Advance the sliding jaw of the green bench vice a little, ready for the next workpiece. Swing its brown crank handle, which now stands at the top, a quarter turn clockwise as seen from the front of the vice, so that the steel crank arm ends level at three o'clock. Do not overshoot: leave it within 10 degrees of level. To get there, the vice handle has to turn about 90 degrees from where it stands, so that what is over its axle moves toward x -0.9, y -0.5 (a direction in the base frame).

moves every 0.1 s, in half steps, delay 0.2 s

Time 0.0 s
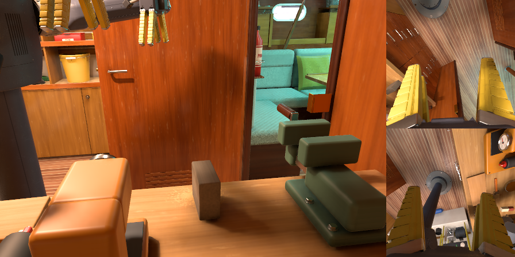C520 R443505396500600500475500403110e385452332 L465520501500600500525500597110e459482584

hold
L509502495496494501500
L522504484492484503494
L545510467486472507500
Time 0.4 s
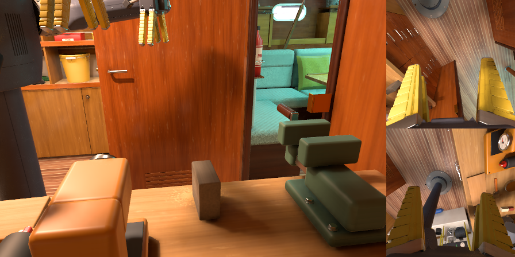C520 R443505396500600500475500403110e385452332 L466520500499600498522502597110e459482584

L567516450480462509489
L584518440476454511500
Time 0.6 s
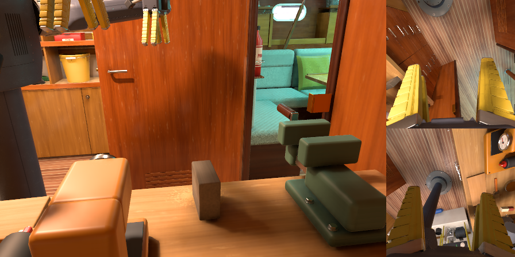C520 R443505396500600500475500403110e385452332 L469520498498600495515506599104e460485583

L591520433474450511495
L594520432472450512500
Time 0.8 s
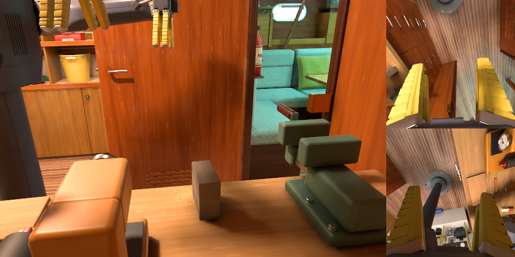C520 R443505396500600500475500403110e385452332 L480523490494599484494516599097e463489580

L596522429472450510495
L596522429474450510500e520562455
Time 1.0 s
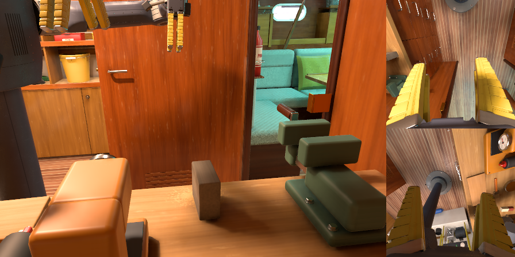C520 R443505396500600500475500403110e385452332 L487524485493597476480522596095e465494576

L596524429474450510495
L596524429474450510500
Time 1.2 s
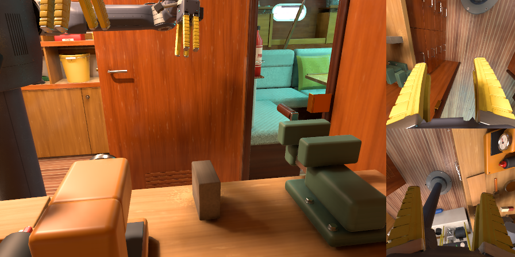C520 R443505396500600500475500403110e385452332 L497526478494594467463529588091e467500571

L593526428474450510495
L592526426474448510500
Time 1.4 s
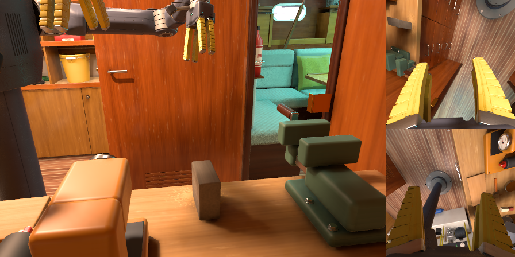C520 R443505396500600500475500403110e385452332 L509530469498590456444535575084e469506566

L592530426474448510495
L590530427472448510500e506564434
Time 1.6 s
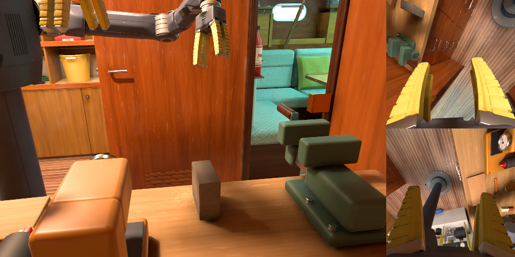C520 R443505396500600500475500403110e385452332 L519532461503586448430539560080e470511560

L588532426472448510495e505566430
L587536424474448510500e501562427
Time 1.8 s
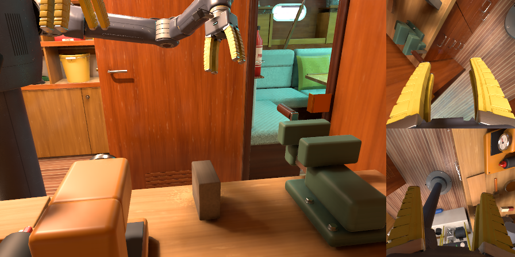C520 R443505396500600500475500403110e385452332 L525535456507582443421540547078e471516553

L585540423473450508495e497558422
L578544423475452507500
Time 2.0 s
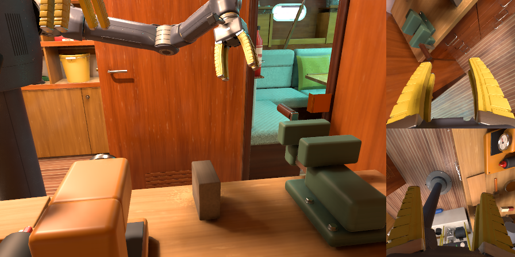C520 R443505396500600500475500403110e385452332 L537539446516576437411539524072e472522545

L573548425477454508500
L563546428481462507500
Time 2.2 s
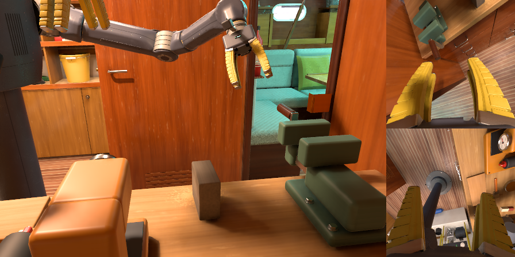C520 R443505396500600500475500403110e385452332 L543543441522572434408538511070e471527537

L554548432486474503500
L542544440493484498500
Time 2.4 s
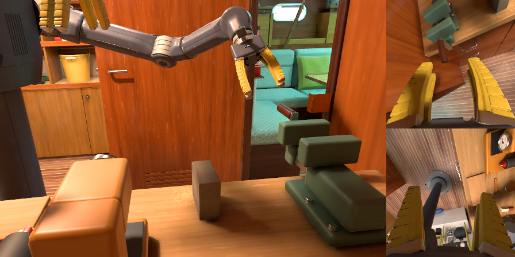C520 R443505396500600500475500403110e385452332 L551549432529568433406534493070e471531529

L533540450497492499497
L523528464
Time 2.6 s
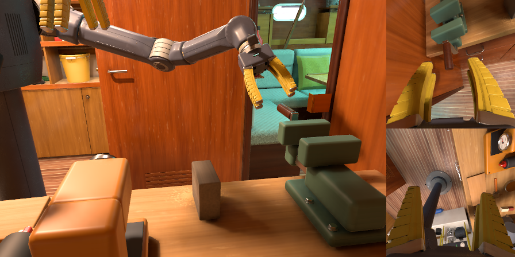C520 R443505396500600500475500403110e385452332 L554553427532567433406533489070e470532521

L513520476
L506510487
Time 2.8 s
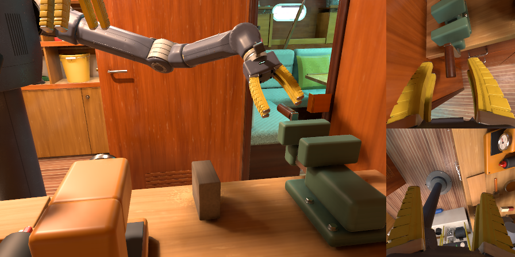C520 R443505396500600500475500403110e385452332 L557557423532567433406533488068e470531515

hold
hold
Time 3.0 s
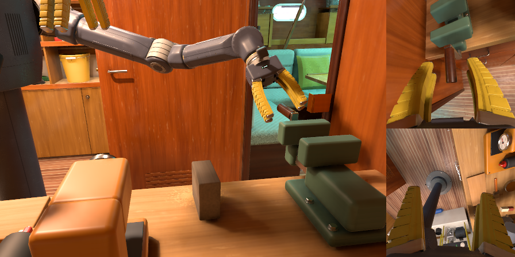C520 R443505396500600500475500403110e385452332 L557558422533567433407534488068e470531513

hold
hold
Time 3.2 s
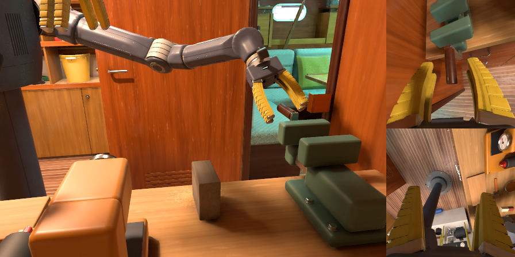C520 R443505396500600500475500403110e385452332 L557557422533567433407534488068e470531513

hold
L500500500500500500481
L497500499500500500460
L497500499500500500460
L498500501500500500460
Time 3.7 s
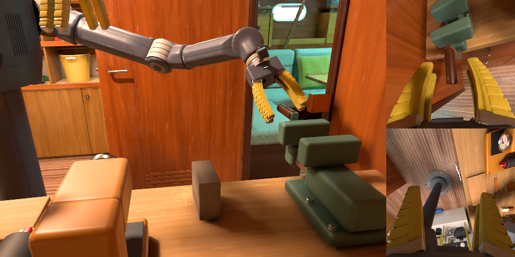C520 R443505396500600500475500403110e385452332 L557557422533567433407534488068e470531513

L500500500500500500460
L500500500500500500460
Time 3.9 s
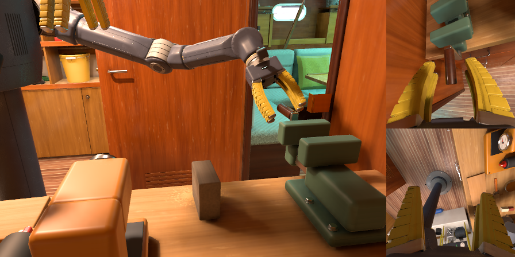C520 R443505396500600500475500403110e385452332 L557557421533567433407534488042e470532513

L500500500500500500469
L500500500
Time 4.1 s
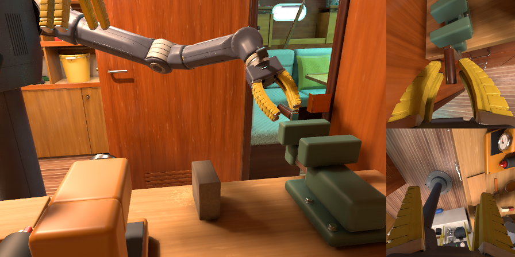C520 R443505396500600500475500403110e385452332 L557558421533567433407534488030e470532513

hold
hold
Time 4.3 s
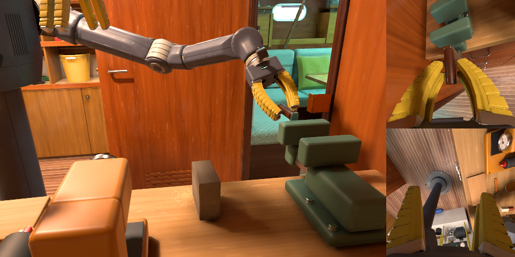C520 R443505396500600500475500403110e385452332 L557557421533567433407534488017e470532513

hold
L497502499
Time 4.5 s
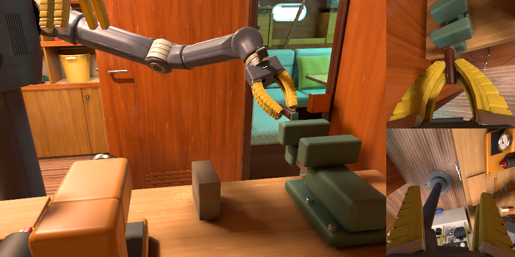C520 R443505396500600500475500403110e385452332 L557557422533566433407534488016e470532513

L489502498
L475504496
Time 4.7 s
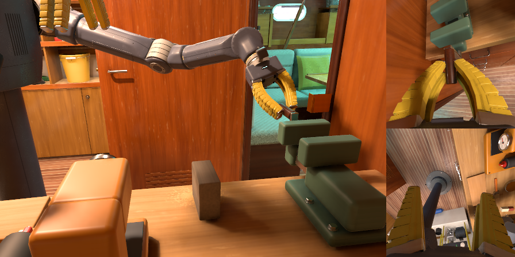C520 R443505396500600500475500403110e385452332 L557557422533566433407534488015e470532513

L457512494500500500500e489536523
L446520492e484546527
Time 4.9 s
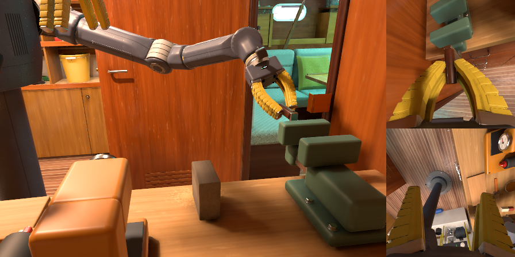C520 R443505396500600500475500403110e385452332 L555557421533566433407535488016e469533515

L442532491
L448542491
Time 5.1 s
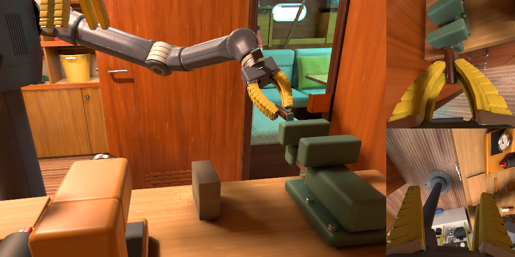C520 R443505396500600500475500403110e385452332 L550559421534566433407536489017e468538518

L455550493
L461558493
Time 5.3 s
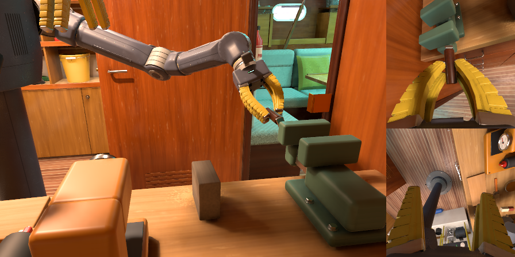C520 R443505396500600500475500403110e385452332 L546561420533566432407536489016e466542520

L473560495
L484556497
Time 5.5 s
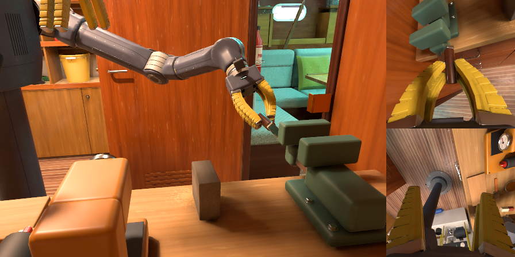C520 R443505396500600500475500403110e385452332 L541566419533566432407536489016e464546522

L490544497
L497532499
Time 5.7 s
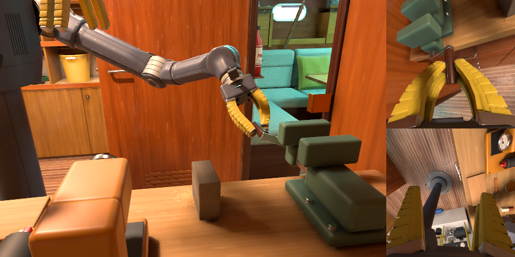C520 R443505396500600500475500403110e385452332 L539572419533566432407535489016e463549522

L499518498
hold
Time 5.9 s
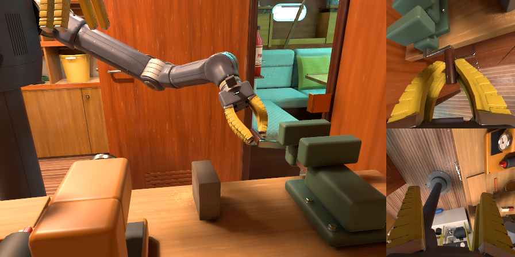C520 R443505396500600500475500403110e385452332 L538575419533566432407535489016e462551522

hold
hold
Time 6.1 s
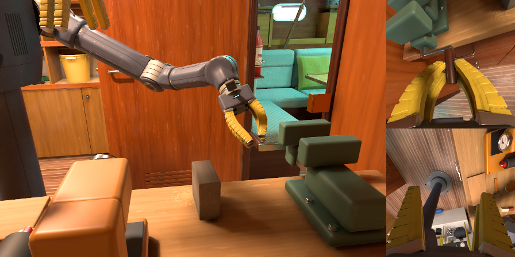C520 R443505396500600500475500403110e385452332 L538576419533566432407535489015e462551522

L500502500501498502523
hold
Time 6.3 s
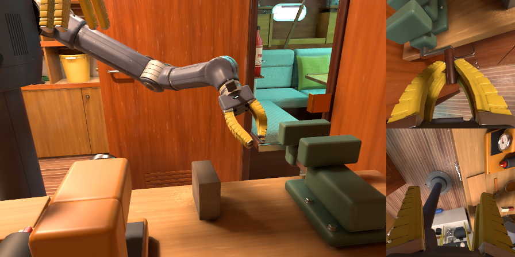C520 R443505396500600500475500403110e385452332 L538576419533566432407535489015e462551522

hold
hold
hold
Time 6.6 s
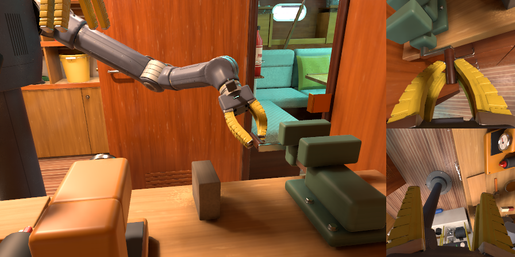C520 R443505396500600500475500403110e385452332 L538576419533566432407535489016e462551522

hold
L499496503500498500540
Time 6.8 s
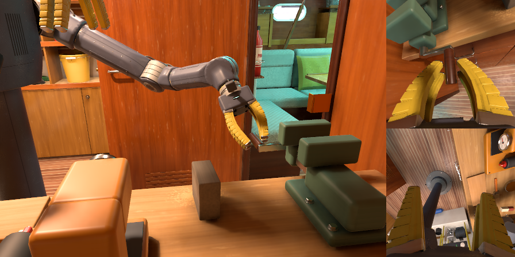C520 R443505396500600500475500403110e385452332 L538577419533566433407534488041e462551522

L493488511500500500540
L488476526500500500540
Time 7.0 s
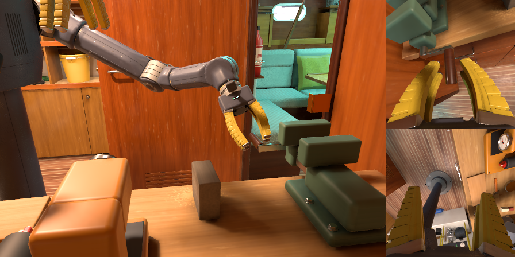C520 R443505396500600500475500403110e385452332 L538576419533566433407534488051e462551522

L480454545500500500540
L471440561500500500533e502492570
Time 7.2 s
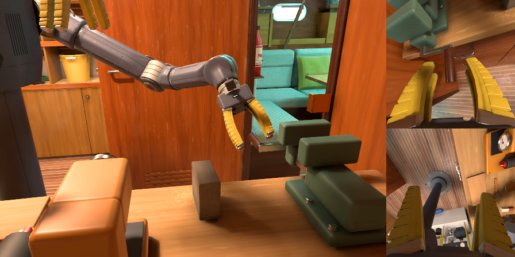C520 R443505396500600500475500403110e385452332 L537574421533566433407534488077e462551525

L468430569e502488576
L465434568
